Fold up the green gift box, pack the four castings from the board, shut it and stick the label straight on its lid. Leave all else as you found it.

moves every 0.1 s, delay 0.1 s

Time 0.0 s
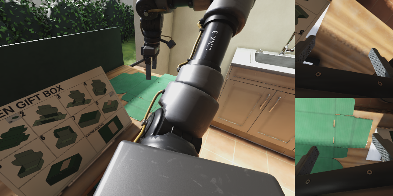C536 R505565392500600500474500403110e552491350 L404565263500600500474500403110e421486200 E425536

hold
R500498500 L500498500
R500492500e500492500 L500492500e500492500
R500484500e500484500 L500485499e499484500
R500477499e500478500 L500478499e500478500
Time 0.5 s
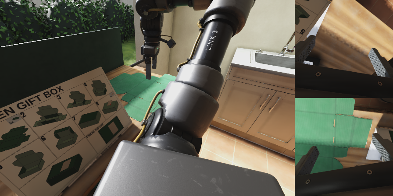C536 R505565392500600500474500403110e552491350 L404565263500600500474500403110e422487200 E425536

R500473499e499476498 L500473499e502476500
R500473499e499476498 L500473500e503476500
R500477500e500478499 L500477500e501478500
R500480500e500479500 L500480500e500479500
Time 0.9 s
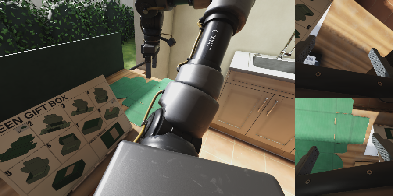C536 R505563392500600500474500403110e552491350 L404564263500600500474500403110e422486201 E425536

R500479500e500478500 L500478500e500478500
R500478500e500478500 L500478500e500478500
R500478500e500479500 L500478499e499479500
R500478499e500479500 L500479499e500479500
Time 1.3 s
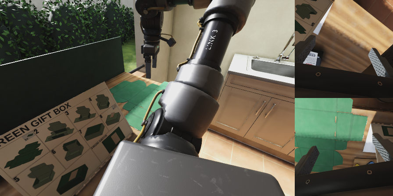C536 R505564392500600500474500403110e552491350 L404564263500600500474500403110e422486200 E425536

R500480499e501480500 L500480500e499479500
R500485500e502482503 L500485500e497481500
R500492500e502489503 L500491500e496488500
hold
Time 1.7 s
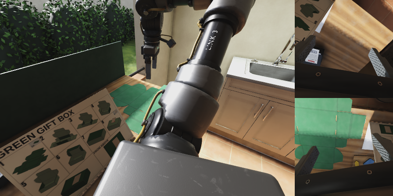C536 R505565392500600500474500403110e552491350 L404565263500600500474500403110e422487201 E425536

L500500500
R500499500
hold
hold
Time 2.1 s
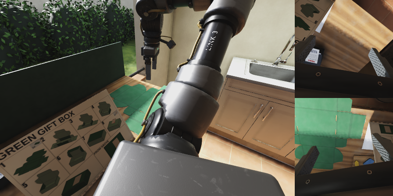C536 R505566392500600500474500403110e552491350 L404566263500600500474500403110e421486200 E425536

B500500501
B499500505
B498500512
B497500520
R499499499 L500500498 B495500528
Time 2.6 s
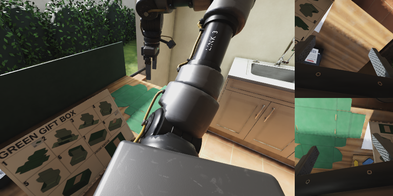C536 R505566392500600500474500403110e552491350 L404565263500600500474500403110e421486200 E425536

B494500536
B493500543
B491500549
R499500499 B490500554
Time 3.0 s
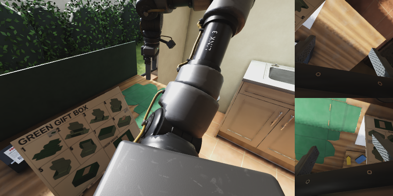C536 R505565392500600500474500403110e552491350 L404566263500600500474500403110e421486200 E425536

L500499499 B489499561
B489499566
R499499499 B488499571
B487499573
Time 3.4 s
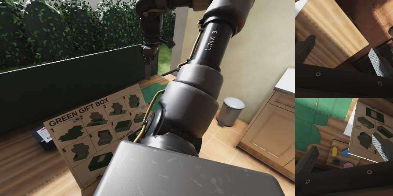C536 R505566392500600500474500403110e552491350 L404565263500600500474500403110e421486200 E425536

L500500499 B487499577
B486499580
B486499582
B485499584
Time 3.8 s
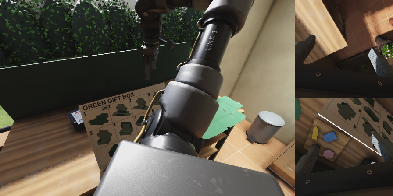C536 R505565392500600500474500403110e552491351 L403565263500600500474500403110e421486200 E425536

B485499584
B486499582
B486499581
B486499581
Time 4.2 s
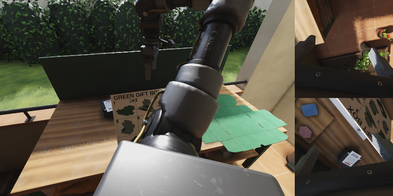C536 R505565392500600500474500403110e552491351 L404565263500600500474500403110e421486200 E425536

B487499578
B487499575
B487499572
B488499567
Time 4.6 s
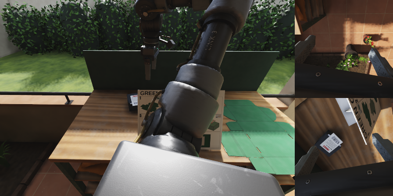C536 R505565392500600500474500403110e552491351 L404566263500600500474500403110e421486200 E425536

B490499560
B491499555
B491499550
R501500501 B492499543
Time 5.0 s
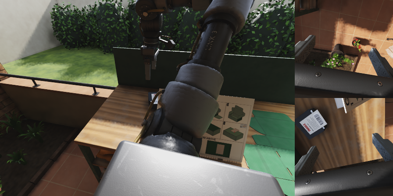C536 R505565392500600500474500403110e552491351 L403565263500600500474500403110e421486200 E425536

L501500500 B494499536
B495499529
L500500501 B496499522
R500500500 L500500501 B498499514
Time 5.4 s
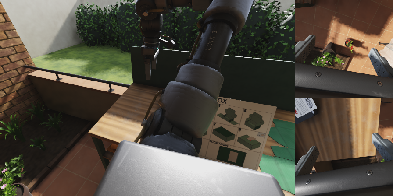C536 R505565392500600500474500403110e552491351 L404565263500600500474500403110e421486200 E425536

R502500500 B499499506
B497499502
R501500500 B492499500
B485499499
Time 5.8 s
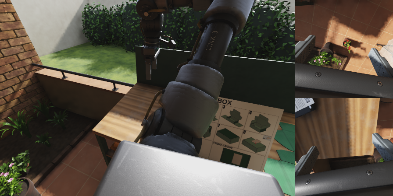C536 R506565392500600500474500403110e553491350 L404566263500600500474500403110e422486200 E425536

B477500498
B470500497
B465500497
B459500497
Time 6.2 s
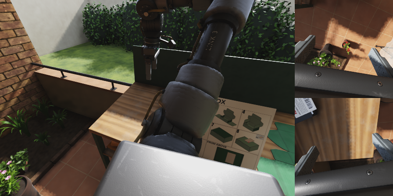C536 R506565392500600500474500403110e553491350 L404566263500600500474500403110e422486200 E425536

B453500497
B448500498
B442500498
B439500498
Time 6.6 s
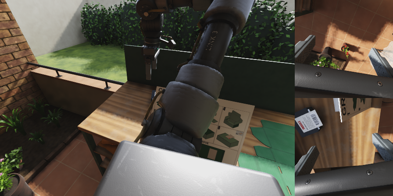C536 R506566392500600500474500403110e553491350 L404566263500600500474500403110e422486200 E425536

L502499500 B435500499
B432500499
B431500499
B428501499
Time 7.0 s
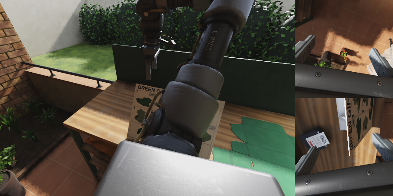C536 R505565392500600500474500403110e552491350 L404565263500600500474500403110e421486201 E425536

B428501500
B428500501
B429500502
B429500500
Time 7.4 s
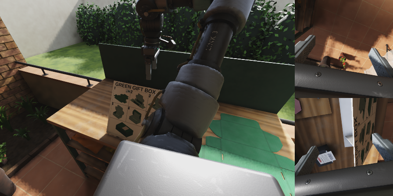C536 R505565392500600500474500403110e552491350 L404565263500600500474500403110e421486201 E425536

B430501500
B435501501
B437500502
B441500503
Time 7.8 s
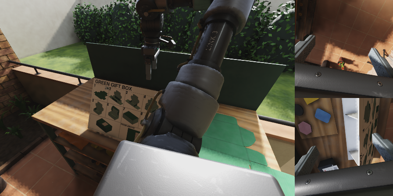C536 R505565392500600500474500403110e552491350 L404565263500600500474500403110e421486201 E425536

B445500501
B451500501
B456500501
B462500500
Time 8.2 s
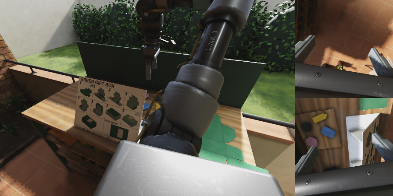C536 R505565392500600500474500403110e552491351 L404565263500600500474500403110e421486201 E425536

B468500500
B475500501
B482500501
B489500500
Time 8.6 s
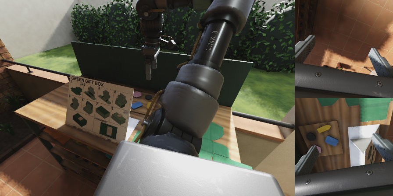C536 R505565392500600500474500403110e552491351 L403565263500600500474500403110e420486201 E425536

hold
B498500497
B498500491
B497500482
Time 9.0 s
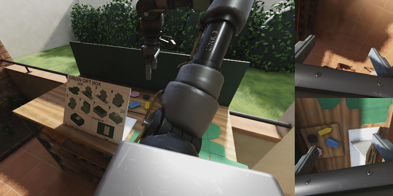C536 R505565392500600500474500403110e552491350 L404566263500600500474500403110e421486201 E425536

B496500475
R503500500 B494500467
R502500500 B493501460
B492501454
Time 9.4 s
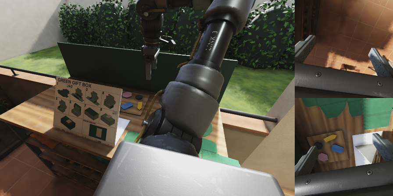C536 R506565392500600500474500403110e552491350 L404566263500600500474500403110e421486201 E425536

L501500500 B491501448
B490501444
R502500499 L501499500 B489501438
B488501432
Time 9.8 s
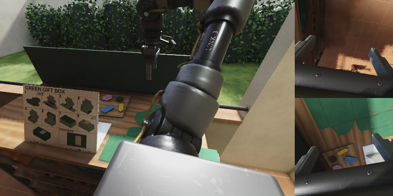C536 R506565392500600500474500403110e553491350 L404566263500600500474500403110e421486201 E425536

R502499500 B487501428
L501500500 B486501426
L501500500 B486501423
B485501418
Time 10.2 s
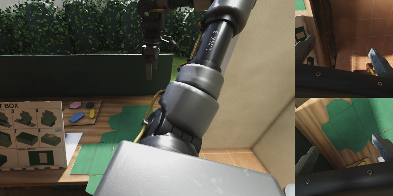C536 R506565392500600500474500403110e553491350 L404565264500600500474500403110e421486201 E425536

R501500499 B485501419
B485501418
B485502416
B485502415
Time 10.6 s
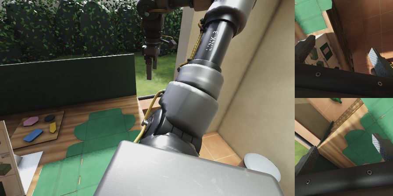C536 R506566392500600500474500403110e553491350 L404565264500600500474500403110e421486201 E425536

B486502418
B486502421
B486502422
B487502427
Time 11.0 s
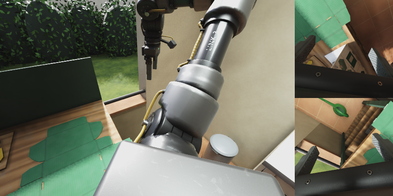C536 R506566392500600500474500403110e553491350 L404565264500600500474500403110e421486201 E425536

B487501430
R499499499 B488501434
B489501438
B490501441
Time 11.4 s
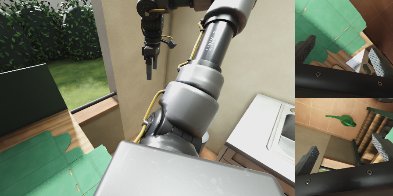C536 R506566392500600500474500403110e552491350 L404565264500600500474500403110e421486201 E425536

B491501448
L499500499 B492501453
B493501460
R498500499 L499500498 B494501468
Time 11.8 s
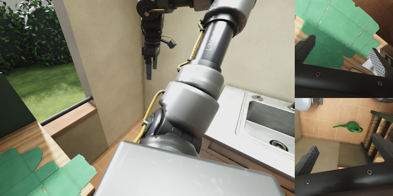C536 R506565392500600500474500403110e552491350 L404565264500600500474500403110e421486201 E425536

B496501475
B497501482
R498499500 L498500499 B498501489
L499500499
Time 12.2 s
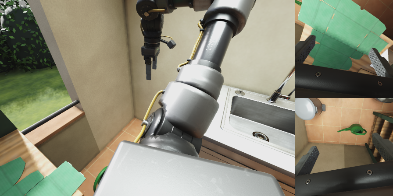C536 R506566392500600500474500403110e552491350 L404565263500600500474500403110e421486201 E425536

hold
R499500499
hold
hold
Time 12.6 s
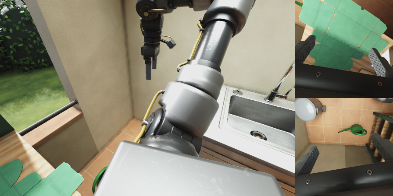C536 R505565392500600500474500403110e552491350 L404565263500600500474500403110e421486201 E425536

B500500500
E509500
E531501
E562502
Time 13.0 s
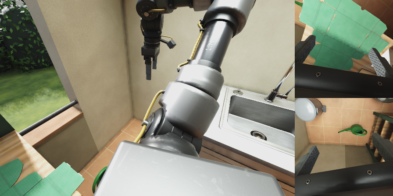C536 R507566392500600500474500404110e553491350 L404565264500600500474500404110e421486201 E425536

E594503
E621504
E641505
E652506
